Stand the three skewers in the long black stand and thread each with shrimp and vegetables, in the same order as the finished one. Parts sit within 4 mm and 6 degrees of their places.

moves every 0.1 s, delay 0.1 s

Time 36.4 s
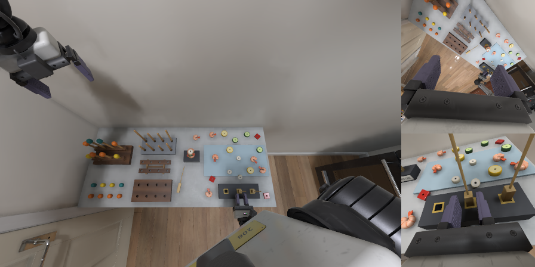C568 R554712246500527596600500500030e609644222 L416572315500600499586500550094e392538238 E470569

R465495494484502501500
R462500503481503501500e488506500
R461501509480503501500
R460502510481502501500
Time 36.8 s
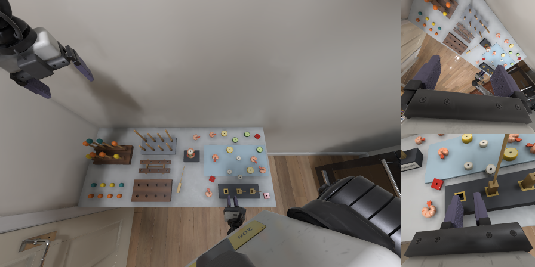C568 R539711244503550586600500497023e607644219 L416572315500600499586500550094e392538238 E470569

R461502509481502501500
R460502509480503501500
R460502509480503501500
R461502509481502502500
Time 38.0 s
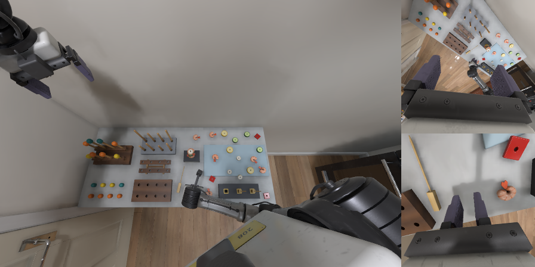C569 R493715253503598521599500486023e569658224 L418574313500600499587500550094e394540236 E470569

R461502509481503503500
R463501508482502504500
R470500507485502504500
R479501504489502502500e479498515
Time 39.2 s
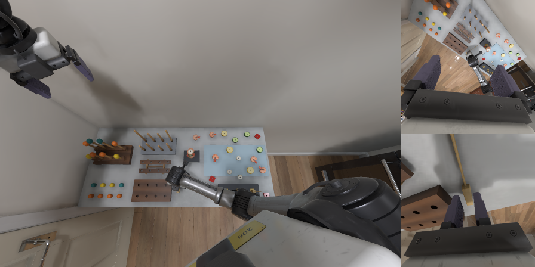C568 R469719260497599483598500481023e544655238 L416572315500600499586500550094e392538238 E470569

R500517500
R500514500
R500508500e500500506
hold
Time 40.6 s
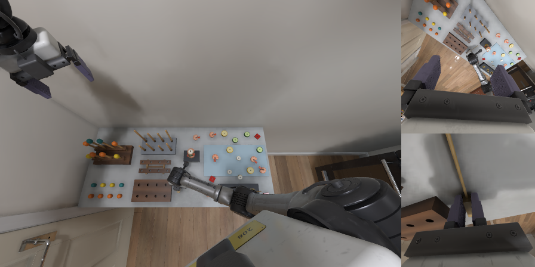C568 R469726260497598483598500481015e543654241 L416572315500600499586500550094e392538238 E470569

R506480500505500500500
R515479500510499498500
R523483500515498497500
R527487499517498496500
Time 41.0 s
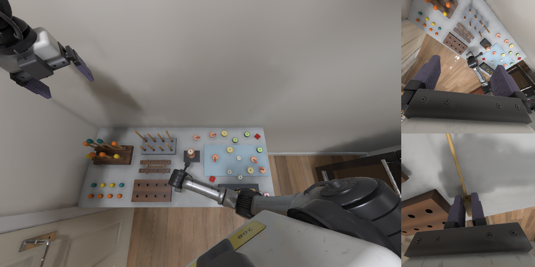C569 R475721258498600493598500481015e550657236 L418574313500600499587500550094e394540236 E470569

R528490499518498496500
R527491499518497497500
R527492499518497497500
R527492498519498497500
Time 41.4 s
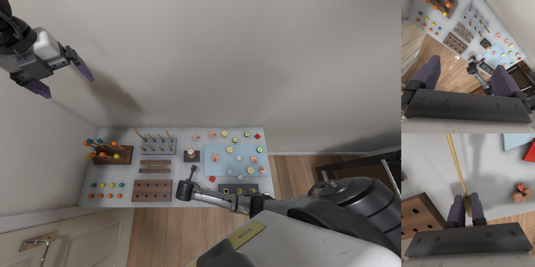C569 R486716257503598519599500485015e563659232 L418574313500600499587500550094e394540236 E470569

R526492497519498497500
R527492497518497497500
R527493497518497498500
R527493496518498498500
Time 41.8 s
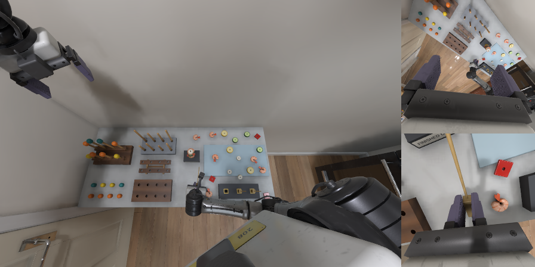C568 R496710258505589545599500489015e573656232 L416572315500600499586500550094e392538238 E470569

R527493495519498498500
R527494496519498498500
R527494496518498498500
R527494495518497498500
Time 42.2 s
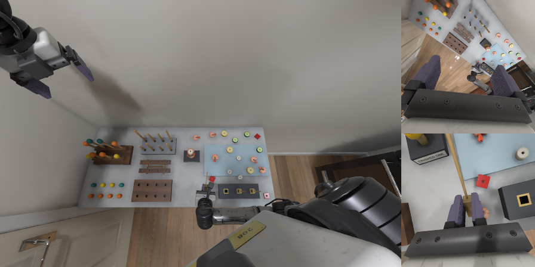C568 R508708257505573568600500492015e583654230 L416572315500600499586500550094e392538238 E470569

R527495494518497499500
R528496494519498499500
R527496494519498499500
R527496494518498499500
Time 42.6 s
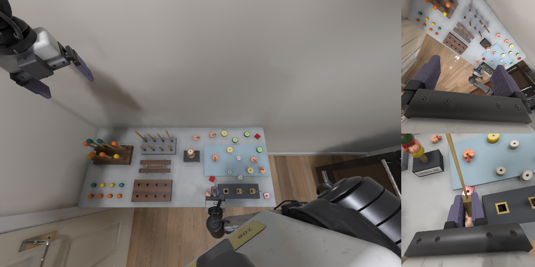C568 R519705254503552585600500496015e592652229 L416572315500600499586500550094e392538238 E470569

R528497494518498499500
R527497494518498499500
R525499494517498500500
R520505496513498500500
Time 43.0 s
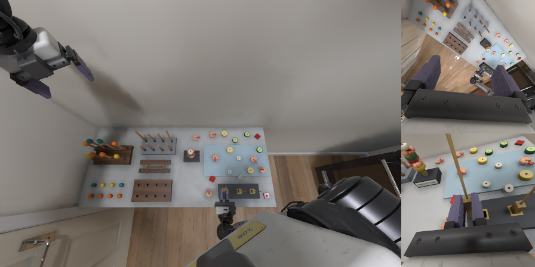C568 R531704252501528596600500499015e597650229 L416572315500600499586500550094e392538238 E470569

R513511498508499500500
R505508499504500500500
hold
R500501500
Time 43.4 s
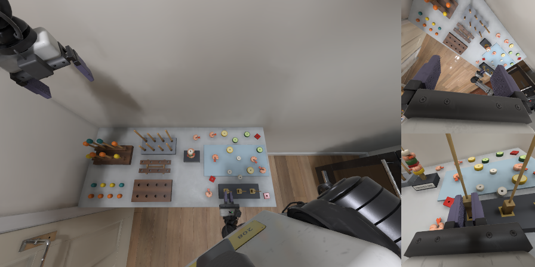C568 R535707251499517599600500501015e597650228 L416572315500600499586500550094e392538238 E470569

hold
hold
R500502501
R500504501
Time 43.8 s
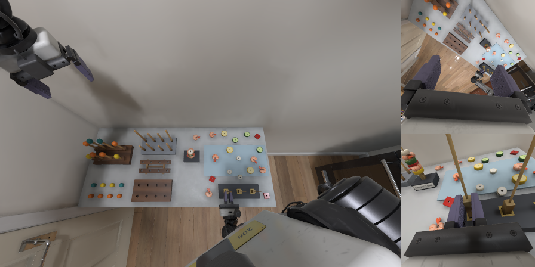C568 R535707251499517599600500501015e597650228 L416572315500600499586500550094e392538238 E470569

R500505501
R500506500
R500506500
R500506500
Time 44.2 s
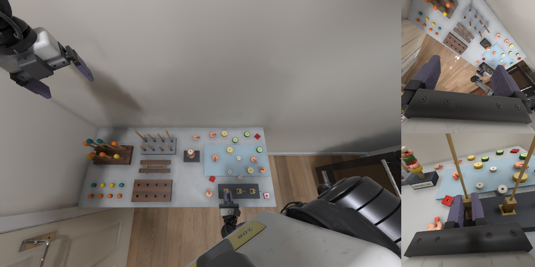C569 R537712249500517599600500500015e598653226 L418574313500600499587500550094e394540236 E470569

R500506500
R500506500
R500506500
R500506500
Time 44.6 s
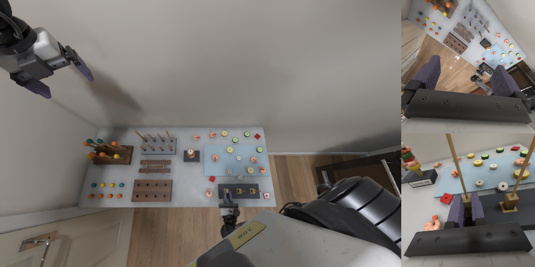C568 R535712251499517599600500501015e594651228 L416572315500600499586500550094e392538238 E470569

R500506500
R500505500
R500504500
hold
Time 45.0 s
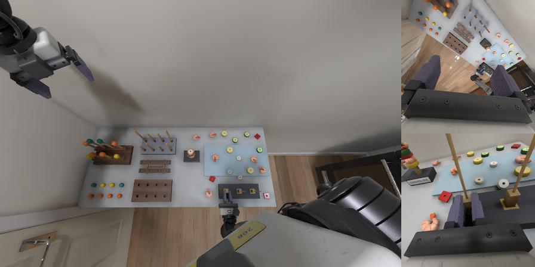C568 R536714251499517599600500501015e593652228 L416572315500600499586500550094e392538238 E470569

R499501500
hold
hold
R500500500
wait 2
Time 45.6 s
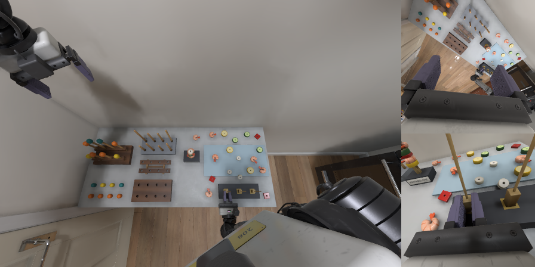C568 R536715251499517599600500501015e592652227 L416572315500600499586500550094e392539238 E470569

hold
R500500500500500500515
hold
hold
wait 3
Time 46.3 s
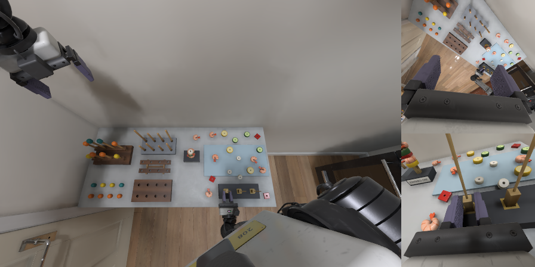C568 R536715251499517599600500501028e592652228 L416572315500600499586500550094e392538238 E470569

hold
hold
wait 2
R500489499
R500476499
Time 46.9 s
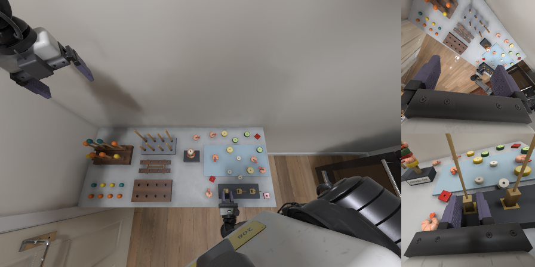C568 R536714251499517599600500501030e592652228 L416572315500600499586500550094e392538238 E470569

R500462498e525490496
R500451498e529487491
R501445498e530485491
R503445501500499500520e530482487
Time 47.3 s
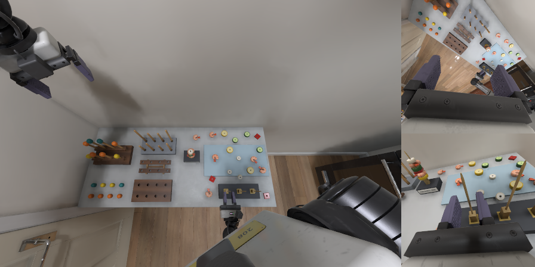C568 R535697250499518598600500501030e602648226 L416572315500600499586500550094e392538238 E470569

R511450508497496500500e538478497
R522458517493493499500
R532470527491490499500
R537481532489488499500
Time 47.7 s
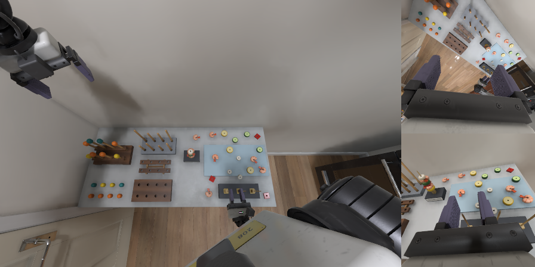C569 R542681251495524597600500505036e619642223 L418574313500600499587500550094e394541236 E470569

R538490533487487498500
R536496533486487497500
R533505530487487497500
R531513527487487496500
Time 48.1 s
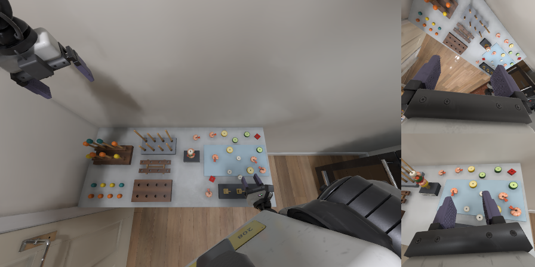C569 R557676265479541588597500524050e640624243 L418574313500600499587500550094e394541236 E470569

R526523524487487495500
R522531522487488494500
R519540518487488494500
R517547515487487494500
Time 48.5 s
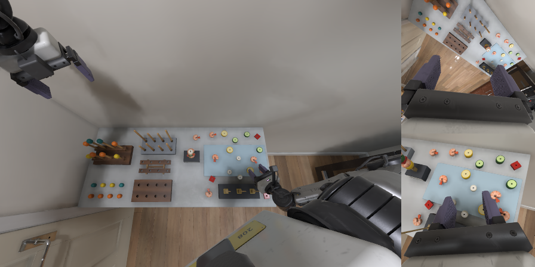C569 R570687276466561571590499544050e647609262 L418574313500600499587500550094e394541236 E470569

R513551512489489494500
R509550509491491495500
R505542504494495496500
R503530502498498498500e491516499
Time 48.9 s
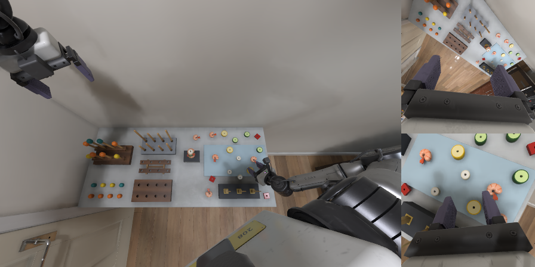C569 R575708281461573556582500557050e645611267 L418574313500600499587500550094e394541236 E470569

R501516499499499499500e494509500
R500505500
hold
hold
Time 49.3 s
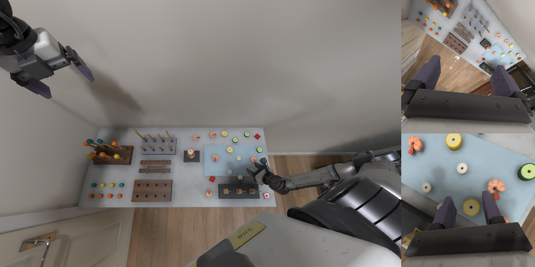C569 R575714281461574554581500558050e642615267 L418574313500600499587500550094e394541236 E470569

R500507500
R500515501
R499520500
R500519500500500500497
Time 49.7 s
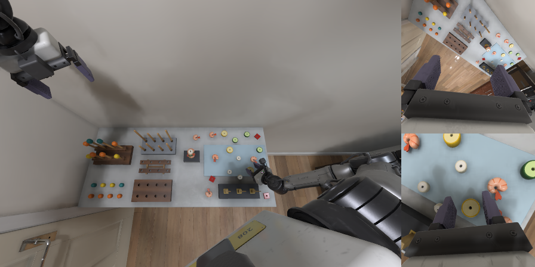C569 R575717281461574554582500558050e641617266 L418574313500600499587500550094e394541236 E470569

R500517500
R500514500
R500508500
hold
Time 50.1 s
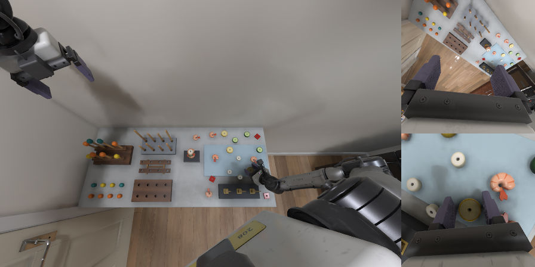C569 R575724282461574554581500558050e638622263 L418574313500600499587500550094e394541236 E470569

R501500500500500500497
hold
R500500499500500500497
hold
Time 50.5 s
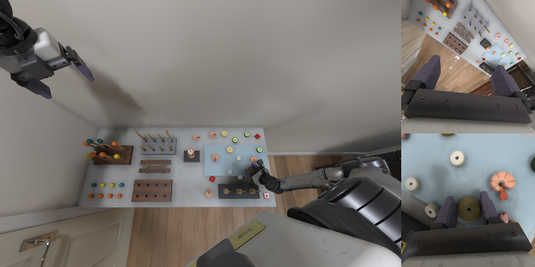C569 R575725281461574555582500558041e638622263 L418574313500600499587500550094e394541236 E470569

R500500500500500500497
hold
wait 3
R500490500
R500479500
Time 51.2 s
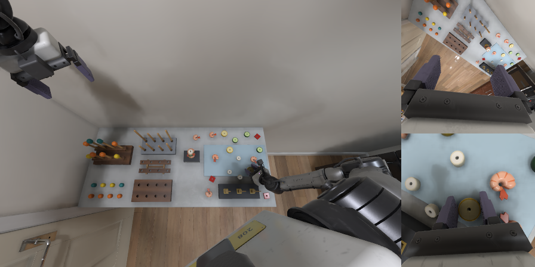C569 R575725281461574555582500558041e638623263 L418574313500600499587500550094e394541236 E470569

R501466499
R500458496
R499453491500501500500
R498454484500502500500
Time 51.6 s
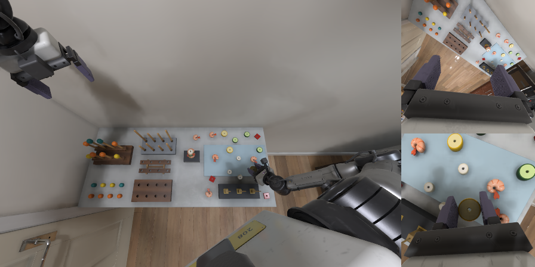C569 R575709280462574555582500558041e643614267 L418574313500600499587500550094e394541236 E470569

R498457475500503500500
R498460470501504501500
R498461467501505501500
R497464467500505500500
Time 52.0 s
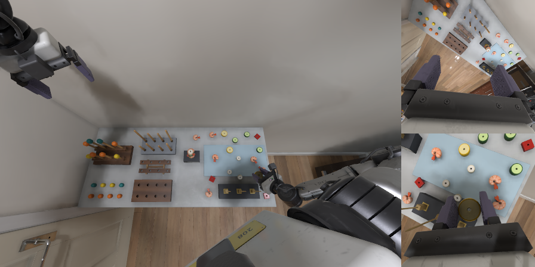C569 R574691270464574557584500554041e648604268 L418574313500600499587500550094e394541236 E470569

R497470464500504500500
R497480462500504500500
R498495471
R498507484501502501500
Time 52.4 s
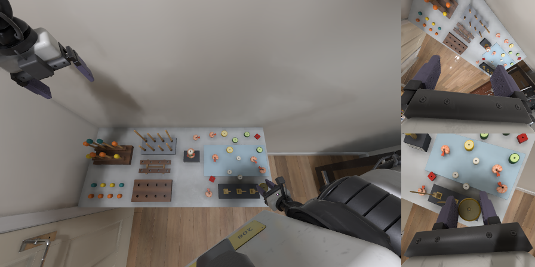C569 R574681256468575558587500549041e650603262 L418574313500600499587500550094e394541236 E470569

R499508494
R499504497500500500500
R500501500
hold
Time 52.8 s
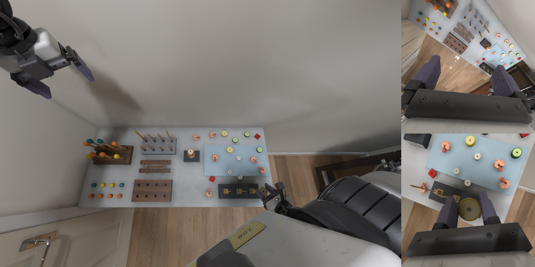C569 R573683252468574559588500548041e650606258 L418574313500600499587500550094e394541236 E470569

R500501500
R500506501
R500512500
R500517500
R500520500
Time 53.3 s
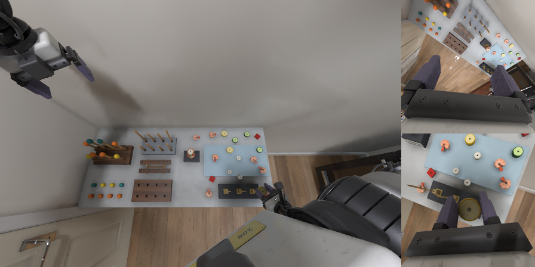C569 R573685252468574559588500548041e649608257 L418574313500600499587500550094e394541236 E470569

R500527500
R500534500
R500538500e489521493
R500537499e488520494
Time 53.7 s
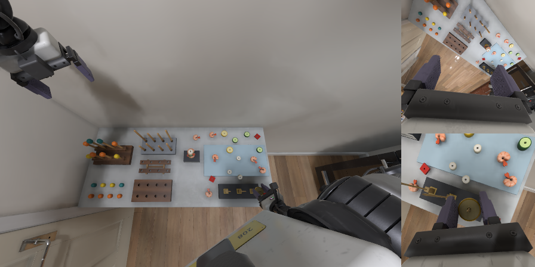C569 R573697252468574559588500547041e646613254 L418574313500600499587500550094e394541236 E470569

R500530500
R500523500499500500509
R501513500
hold
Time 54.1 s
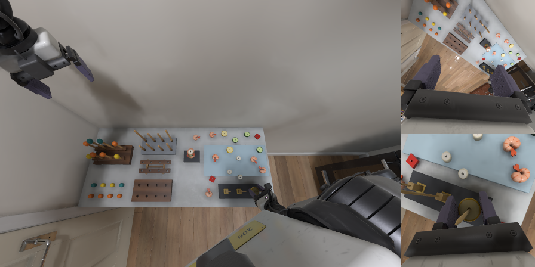C569 R573710252468574559588500548041e642621251 L418574313500600499587500550094e394541236 E470569

hold
hold
hold
R500489499
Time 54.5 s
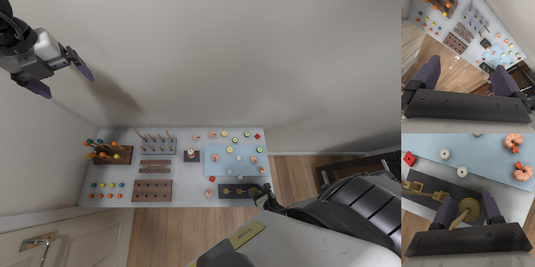C569 R573711252468574559588500548050e642621251 L418574313500600499587500550094e394541236 E470569

R500476499
R502462499
R501454499
R498452506501502500500
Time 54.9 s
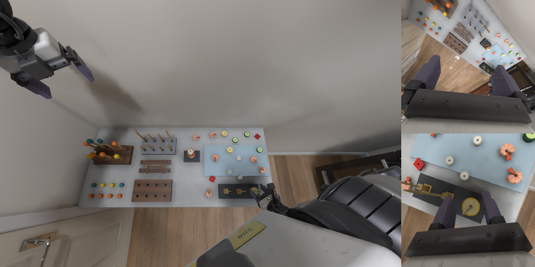C569 R573699252468575559588500548050e645616253 L418574313500600499587500550094e394541236 E470569

R493457517501504500500
R487478532500507500500
R482500543500510500500
R479513548501511500500
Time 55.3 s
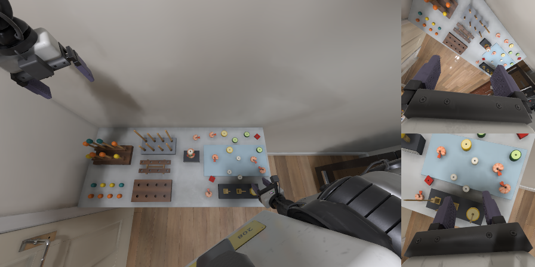C569 R570686261473575561591500541050e648609259 L418574313500600499587500550094e393541236 E470569

R480516547500511500500
R481517547500510500500
R481517547500510501500
R481517548500511500500
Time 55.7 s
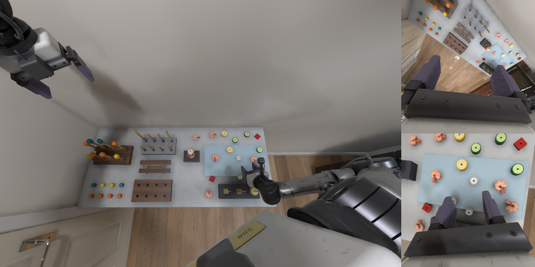C569 R562692279482574564596500528050e641618262 L418574313500600499587500550094e394541236 E470569

R481517547500511500500
R480517547500510500500
R481517546500510500500
R483522542500509500500
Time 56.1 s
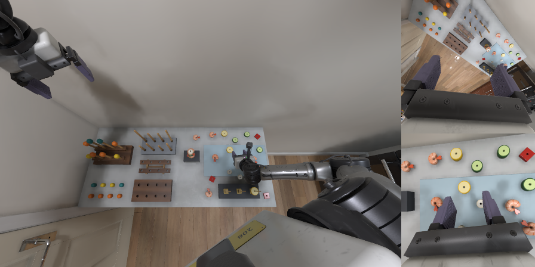C569 R553701302493574567599500511050e631629266 L418574313500600499587500550094e394541236 E470569

R486527535500508500500
R491528521500505500500
R496523509
R500514501
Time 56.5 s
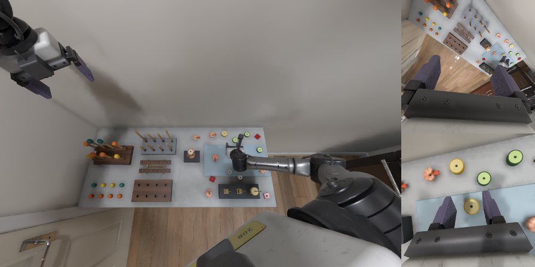C569 R548712314500574567600500501050e619638268 L418574313500600499587500550094e394541236 E470569

R500505500500500500500
hold
hold
R500507500
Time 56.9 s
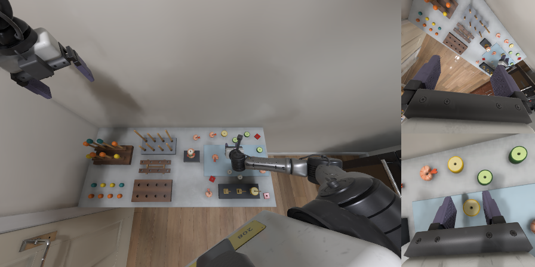C569 R548714314500574567600500501050e617639268 L418574313500600499587500550094e394541236 E470569

R500515500
R500520499
R500519499500500500497
R500517500
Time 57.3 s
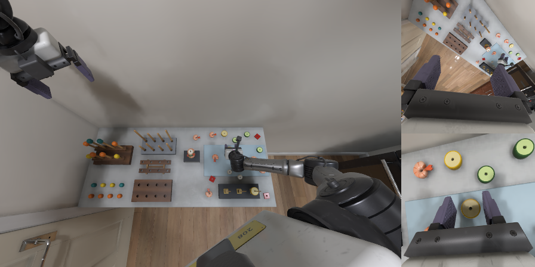C569 R548720314500574567600500501050e615641267 L418574313500600499587500550094e394541236 E470569

R500514500
R500508500
R500503500500500500497
R500500500
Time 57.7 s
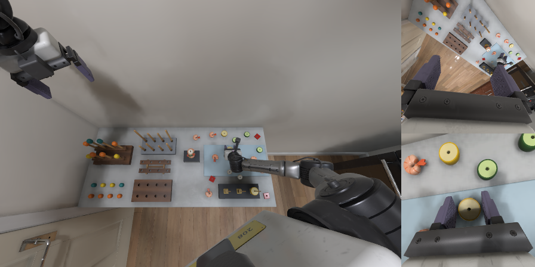C569 R548725314500574567600500501044e612643266 L418574313500600499587500550094e394541236 E470569

R500500500500500500497
R500500500
R500500500500500500497
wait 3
R500489500
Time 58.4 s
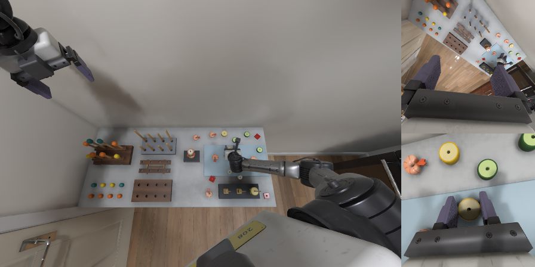C569 R548725314500574567600500501041e612643266 L418574313500600499587500550094e394541236 E470569

R500478500
R501465499
R501457494
R502457482
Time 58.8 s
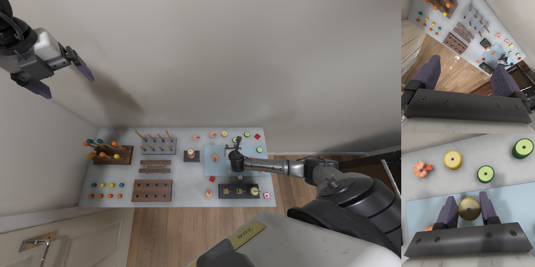C569 R548717314500574567600500501041e616640267 L418574313500600499587500550094e394541236 E470569

R504462470
R505470460
R506477455
R506481452
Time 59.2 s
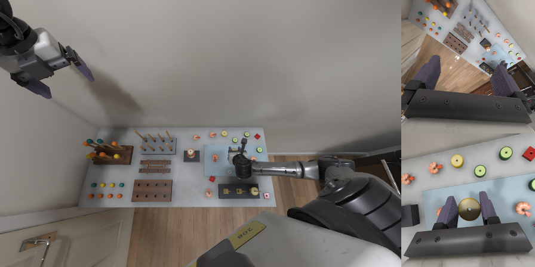C569 R549700303499574567600500501041e625635265 L418574313500600499587500550094e394541236 E470569

R507481452e511496482
R507481452
R506481452
R506481451
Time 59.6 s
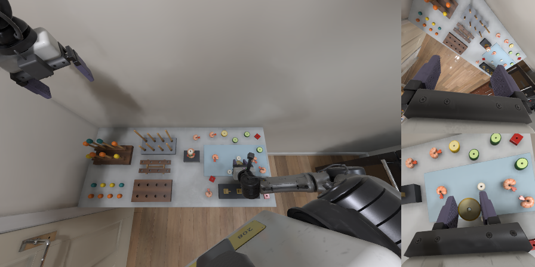C568 R550689285499574567600500501041e628631259 L416572315500600499586500550094e392539238 E470569

R506481453
R506481454
R506484457
R505494468
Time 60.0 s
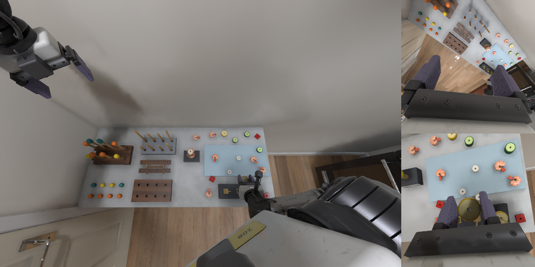C568 R553681264499574567600500501041e632629248 L416572315500600499586500550094e392538238 E470569

R502503480
R500505491
hold
hold
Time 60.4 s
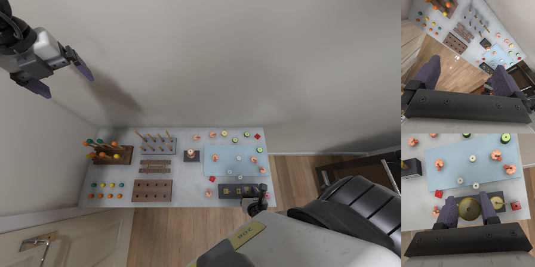C568 R554680254499574567600500501041e632629242 L416572315500600499586500550094e392538238 E470569

hold
R500507500
R500513500
R500517500
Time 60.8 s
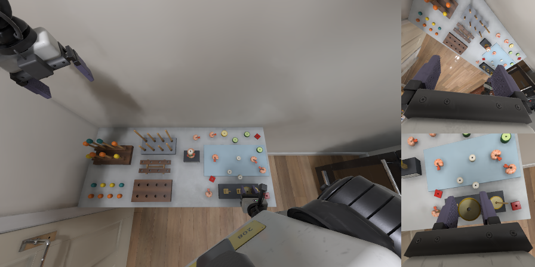C568 R554681254499574567600500501041e632629242 L416572315500600499586500550094e392538238 E470569

R500520500
R500528500
R499534500
R500537500
